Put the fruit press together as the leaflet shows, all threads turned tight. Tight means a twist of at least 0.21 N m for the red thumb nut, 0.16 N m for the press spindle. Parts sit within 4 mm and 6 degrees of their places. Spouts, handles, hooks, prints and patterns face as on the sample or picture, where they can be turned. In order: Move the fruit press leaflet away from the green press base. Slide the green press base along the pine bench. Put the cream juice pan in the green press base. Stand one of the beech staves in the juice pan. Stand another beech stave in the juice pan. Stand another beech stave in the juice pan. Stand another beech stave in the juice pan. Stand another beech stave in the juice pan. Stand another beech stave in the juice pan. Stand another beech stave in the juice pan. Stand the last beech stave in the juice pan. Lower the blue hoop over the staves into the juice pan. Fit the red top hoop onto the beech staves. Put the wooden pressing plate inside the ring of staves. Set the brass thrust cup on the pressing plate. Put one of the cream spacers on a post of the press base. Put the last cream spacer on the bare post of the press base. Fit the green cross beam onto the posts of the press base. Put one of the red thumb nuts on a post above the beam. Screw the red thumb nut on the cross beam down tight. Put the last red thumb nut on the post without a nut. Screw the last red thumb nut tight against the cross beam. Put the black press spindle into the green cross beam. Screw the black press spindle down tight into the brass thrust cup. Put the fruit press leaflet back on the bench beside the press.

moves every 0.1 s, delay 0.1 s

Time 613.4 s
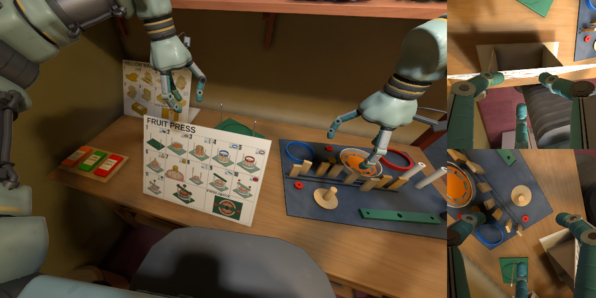C547 R585579324500600500406500465111t500434647i554531647m446531647e627536270 L470561350517599498596484524059t500538647i533481647m467481646e404524314 E508546

R500492497500458500500t500508500i491494500m509494500 L507508485484459483500
R499492497500460500500t500508500i496498500m504498500 L508517486482459482500
R499495496500460500500t500508500i496498500m504498500 L508523488483465484500
R499498497500462500500t500508500i498499500m502499500 L508525491485471487500
R500501497500468500500t500501500i493496499m507496499 L508525492485476489500
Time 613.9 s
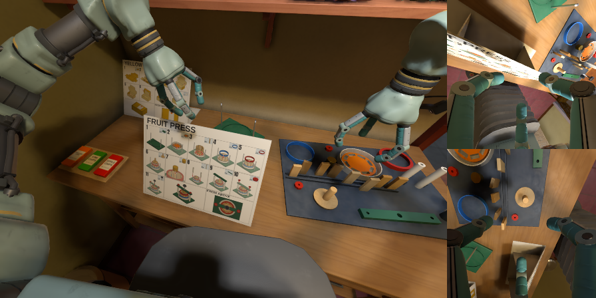C547 R586577323500600500445500416087t500446647i543525647m457525647e627532268 L474565344543590494562476575059t500538647i533481647m467481646e394539313 E508546

R500502497500477500500t500513498i478487495m522487495 L508524492485478490500
R500501498501487500500t500504500i496497500m504497500 L506520493487481492500
R500500498t500501500i506503501m494503501 L504515494490486494500
L502508496494492496500
hold
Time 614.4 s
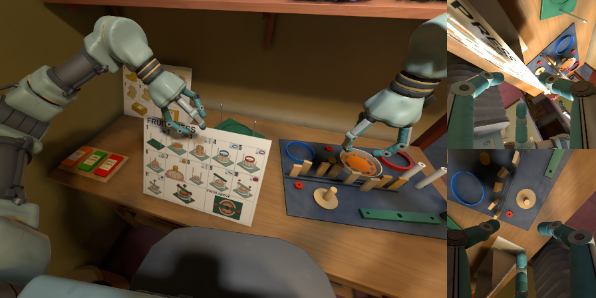C547 R586577323500600500475500403066t500454646i534519646m466519646e627531267 L478574341556582493533486593059t500538647i533481647m467481646e389553311 E508546

R500499499500500500500i503502500m497502500
hold
hold
hold
hold
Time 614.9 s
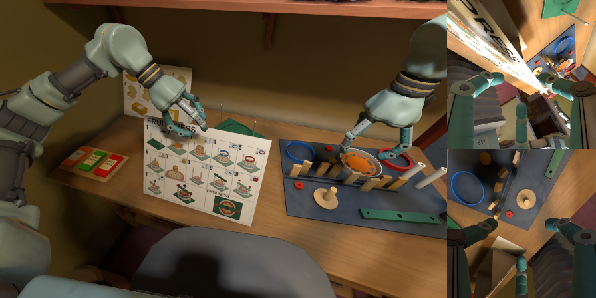C547 R586578323500600500475500403079t500452647i541524647m459524647e628531267 L478575341558581492530488595059t500538647i533481647m467481646e389554311 E508546

R499498498
R499497497
hold
hold
L500499499
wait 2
L500504499
L500509499500499501500
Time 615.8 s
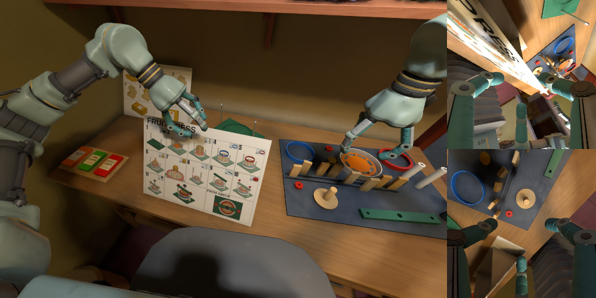C547 R586577322500600500475500403079t500452647i541524647m459524647e628531267 L478575341558581492530488595059t500538647i533481647m467481646e389554311 E508546

L500516499
L500519499
L500520499
L500517499
L499510499
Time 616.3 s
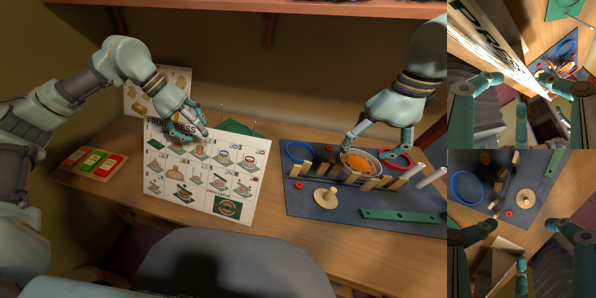C547 R586577322500600500475500403079t500452647i541524647m459524647e628531267 L478582341557582493529488595059t500538647i533481647m467481646e388558310 E508546

hold
hold
L500499499
hold
hold
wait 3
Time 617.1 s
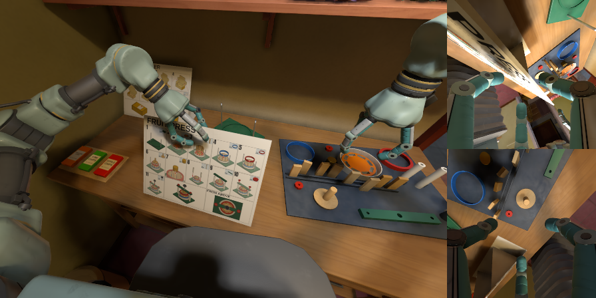C547 R586577322500600500475500403079t500452647i541524647m459524647e628531267 L478585341557582493529488595059t500538647i533481647m467481646e388559310 E508546

hold
L501498499t500494500i495503500m504502500
L501499500
Lt500494500i495503500m504502500
L500499501t500494500i495503500m504502501
Lt500494500i495503500m504502501
L500498501t500494500i495503500m504503500
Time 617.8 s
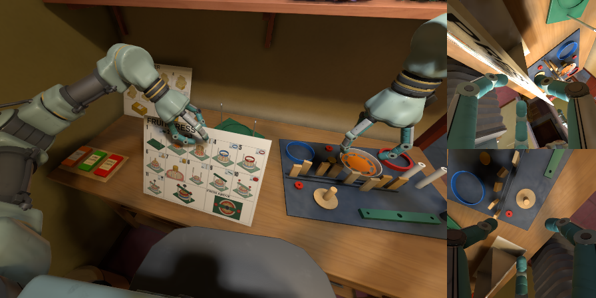C547 R586577322500600500475500403079t500452647i541524647m459524647e628531267 L479585342557582493529488595045t500529647i527485647m472484647e388559310 E508546

L501499501t500494500i495503500m505503500
L501499502t500494500i495503500m505503500
L501499502t500494500i495503500m505503500
L501498502500501499500t500494500i495503500m505503500
L501498502t500499500i495503500m505503500
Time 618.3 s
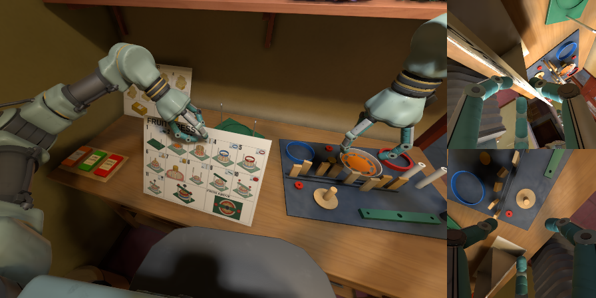C547 R586577322500600500475500403079t500452647i541524647m459524647e628531267 L479585343557582493529488595029t500521647i520488647m479488647e389559311 E508546

L501499502i495504499m505503499
L501499502i495505499m505503499
L501499502501500500500i495505499m505503499
Li496504500
Li496504500m504502500
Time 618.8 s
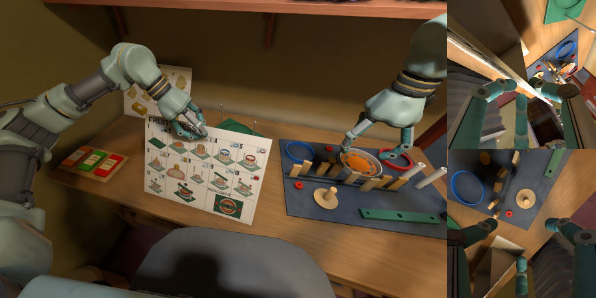C547 R586577322500600500475500403079t500452647i541524647m459524647e628531267 L480585344558581492530488595019t500521647i513491647m486492646e390559312 E508546

L500498500i496504500
Li495504499m503502500
L500499500i495504499m504502500
Li495504499m504502500
Li496504500m504502500
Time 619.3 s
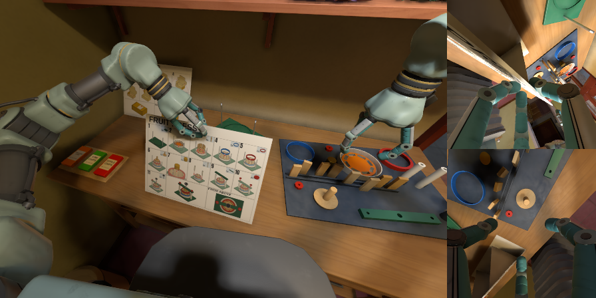C547 R586577322500600500475500403079t500452647i541524647m459524647e628531267 L480585345558581493530487595011t500521647i507494647m490494646e390559312 E508546

Lm504503500
Lm505503500
Lt500495498i495504497m505502497
Lt500487494i487509490m514507490
Lt500480490i478514482m521511483
Lt500479490i476515480m524512482
Li478516481m522508484
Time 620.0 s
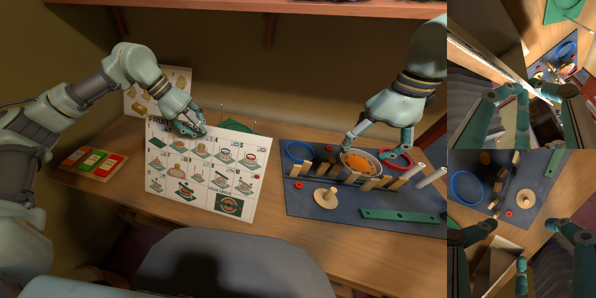C547 R586577322500600500475500403079t500452647i541524647m459524647e628531267 L480585345558581492530488595004t500518646i503495646m493501645e390559312 E508546

hold
hold
L498495493
L496492487
L493488478
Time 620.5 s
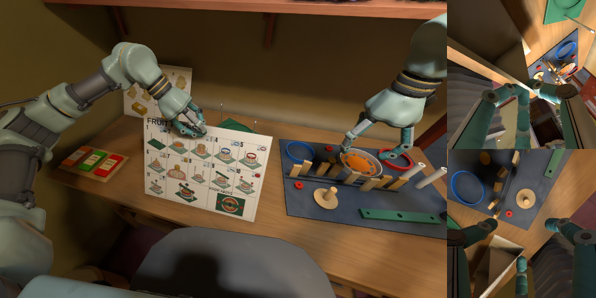C547 R586577322500600500475500403079t500452647i541524647m459524647e628531267 L480585345558581492530488595003t500517646i502495646m493500645e390559312 E508546

L491486472
L490485469i479515482
L490485468
L490486468
L491487469
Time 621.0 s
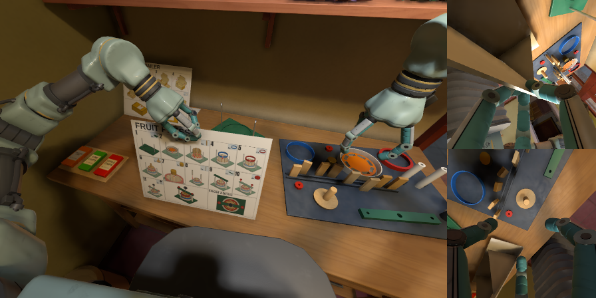C547 R586577322500600500475500403079t500452647i541524647m459524647e628531267 L476579334558581493530487595001t500515645i502497646m493501645e385557307 E508546

L493485478m523509484
L496483488i478514482
L498482496
L499484498
L496482498
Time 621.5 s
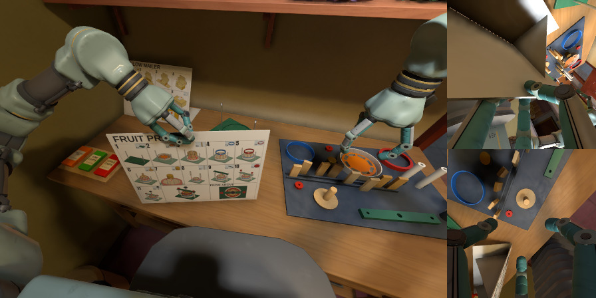C547 R586577323500600500475500403079t500452647i541524647m459524647e628531267 L474574326558581493530487595000t500513645i502497646m493502645e381555305 E508546

L492479497500499500500
L484478495500498500500
L477481492500497500500
L470482490500497500500
L465482488500496500500
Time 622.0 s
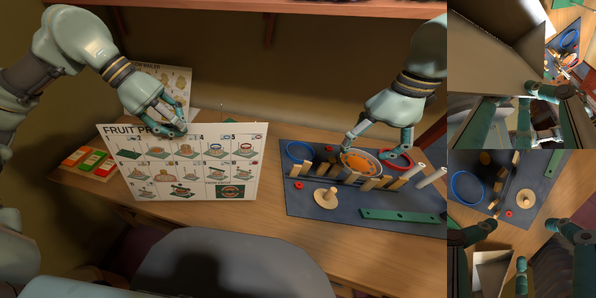C547 R586577322500600500475500403079t500452647i541524647m459524647e628531267 L469566325558581494528488595000t500514645i502497646m493502645e379551302 E508546

L459480488500496500500
R500499499 L454479488500495500500
L451481489500494500500
L448485489500494501500
L444491489500494501500
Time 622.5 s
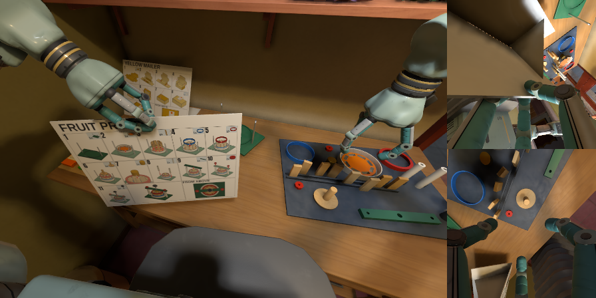C547 R586577323500600500475500403079t500452647i541524647m459524647e628531267 L452559321558581497521488597000t500514645i502497646m493502645e368548289 E508546

L440495489500494501500
L439497489500493500500
L442498489500493500500
L451498491500494500500
L460497494501496500500
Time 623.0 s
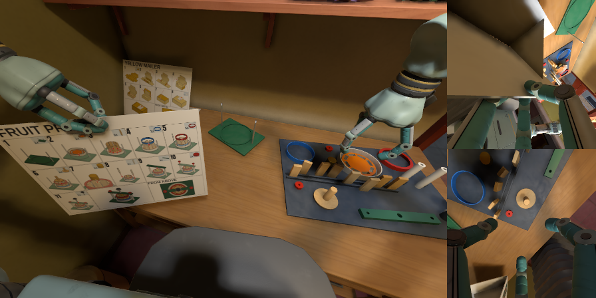C547 R586577323500600500475500403079t500452647i541524647m459524647e628531267 L428557317558581503512488599000t500514645i502497646m493502645e358549269 E508546

L467497497500497500500
L470498498500497500500
L474499497500497500500
L478499496500497500500
L485498496
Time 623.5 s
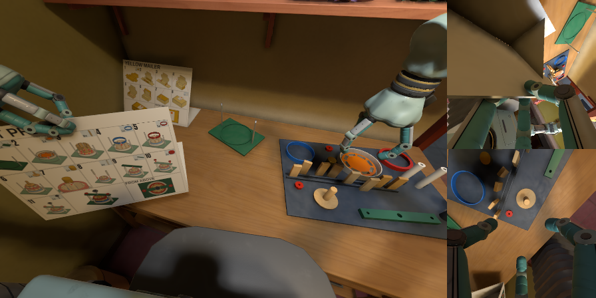C547 R586577323500600500475500403079t500452647i541524647m459524647e628531267 L412557316559581506506488599000t500514645i502497646m493502645e355550259 E508546

L491497496500499501500
L496496497
hold
hold
L501498499
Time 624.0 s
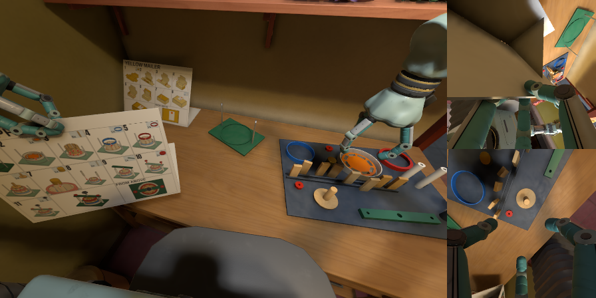C547 R586577323500600500475500403079t500452647i541524647m459524647e628531267 L408557315558581507505488599000t500514645i502497646m493502645e354550257 E508546

hold
hold
hold
hold
L502498498
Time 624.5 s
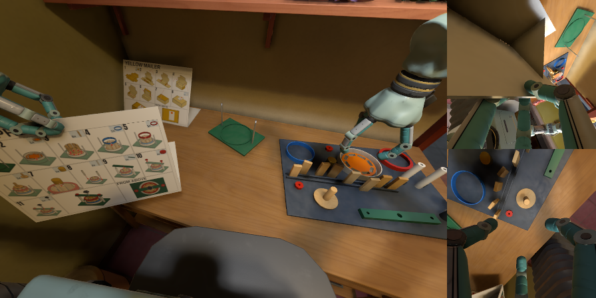C547 R586577323500600500475500403079t500452647i541524647m459524647e628531267 L408557315558581507505488599000t500514645i502497646m493502645e355550257 E508546

hold
hold
hold
R496498503501500499500
R491497508502500499500
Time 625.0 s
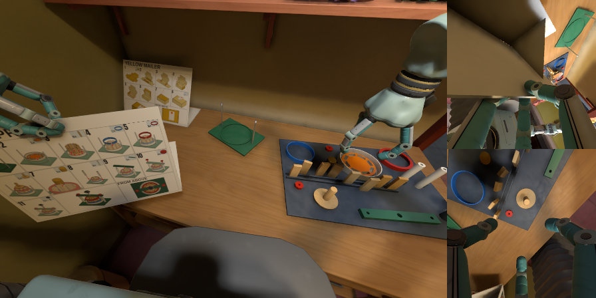C547 R586577323500600500475500403079t500452647i541524647m459524647e628531267 L408557315558581507505488599000t500514645i502497646m493502645e354550257 E508546

R481498518505500499500
R473501527507500498500
R463508536510500498500
R456516542512500497500
R452523546513500497500
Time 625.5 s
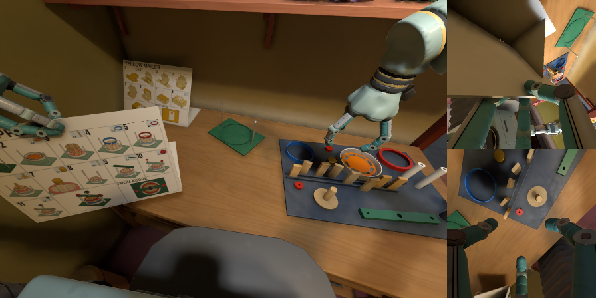C547 R577578332502600507475507403080t500452647i541524647m459524647e622531275 L408557315558581507505488599000t500514645i502497646m493502645e354550257 E508546

R450525548513500497500
R449526548513500497500
R449527548514500497500
R450527548514500497500
R451528548514499497500
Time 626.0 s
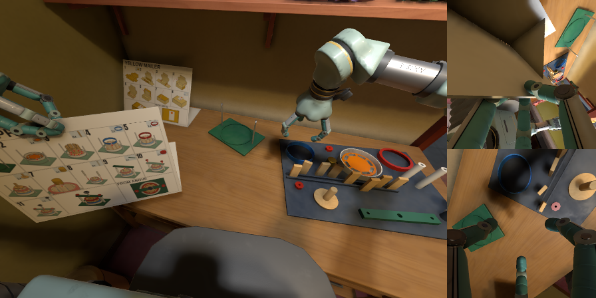C547 R556588353507597525476526406080t500452647i541524647m459524647e607537293 L408557315558581507505488599000t500514645i502497646m493502645e355550257 E508546

R451528548514499497500
R451529548514500497500
R452531548513500497500
R453532548513500497500
R455535547513500497500e440529520
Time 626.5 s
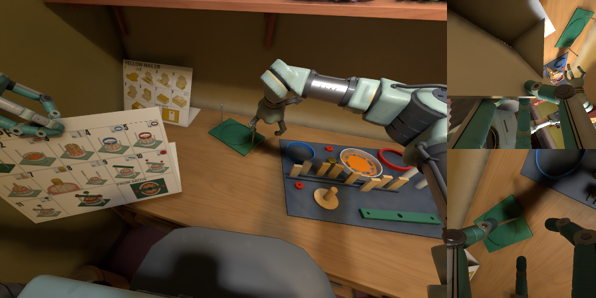C547 R535601374511590543478544413080t500452647i541524647m459524647e586546307 L408557315558581507505488599000t500514645i502497646m493502645e355550257 E508546

R457538546513500497500e436523517
R459539544513500497500e434524512
R463539541512500497500e434526507
R472540532509500498500e443530502
R482541521507500498500e453532500
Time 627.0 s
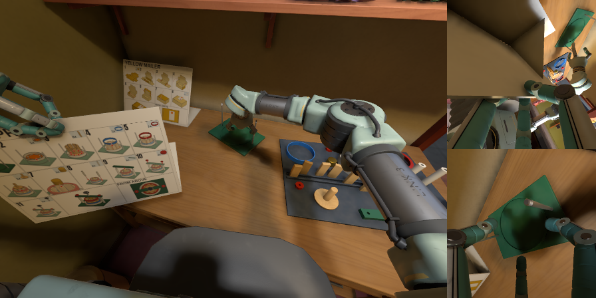C547 R517617394515580558480560422080t500452647i541524647m459524647e560557314 L408557315558581507505488599000t500514645i502497646m493502645e355550257 E508546

R492535510
R499526503
R502514500
R502506498
hold
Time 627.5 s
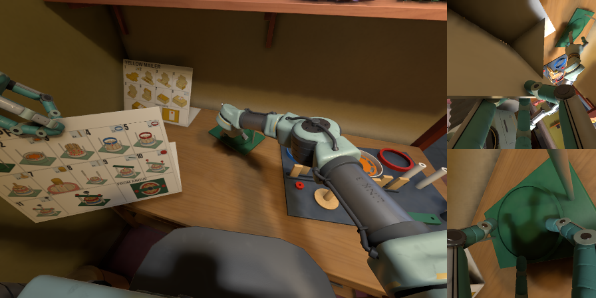C547 R512631400516577562481564426080t500452647i541524647m459524647e549566313 L409556315558581507505488599000t500514645i502497646m493502645e355549257 E508546

hold
hold
hold
hold
R503498498
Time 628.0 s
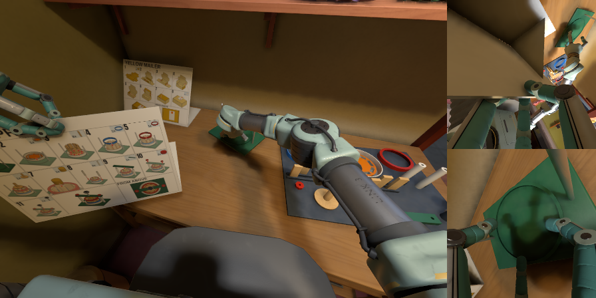C547 R512631400516576562481564426080t500452647i541524647m459524647e548567313 L408557315558581507505488599000t500514645i502497646m493502645e355550257 E508546

hold
R503497498
hold
hold
hold
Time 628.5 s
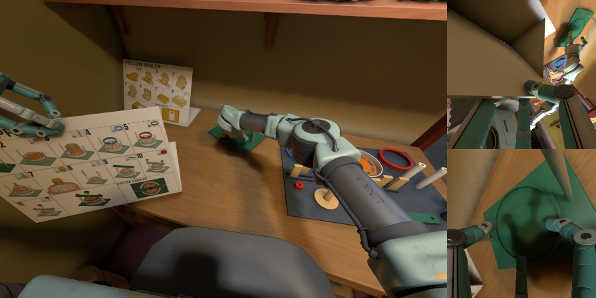C547 R512631400516576562481564426080t500452647i541524647m459524647e549566313 L408557315558581507505488599000t500514645i502497646m493502645e355550257 E508546

R500503499500500501500
R499508500
R498513500
R499513499
R500511499
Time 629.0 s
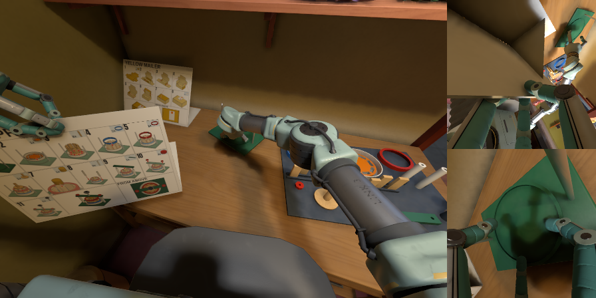C547 R512634401516577562481564426080t500452647i541524647m459524647e548568313 L408557315558581507505488599000t500514645i502497646m493502645e355550257 E508546

R501508498
hold
R501502498
Ri500502500
Rm500502500
